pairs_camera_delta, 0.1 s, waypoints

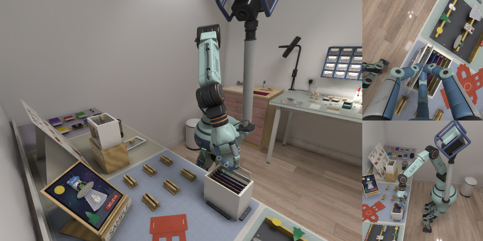R 182 152 611, 34 93 10, -69 32 -64, 0, tips 0 -9 147, 5 4 146, -6 4 146. Base. Camera 534, -3 -92 -40

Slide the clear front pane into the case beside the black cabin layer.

position x=+1 y=+18 z=+8 rotation rx=-0.1 ry=+0.0 rz=+0.0 thumb thumb_x=+0 thumb_y=+12 thumb_z=-6 index index_x=-13 index_y=-9 index_z=-8 middle middle_x=+12 middle_y=-7 middle_z=-8 | base forward=+1 left=+1 turn_left=+0.0
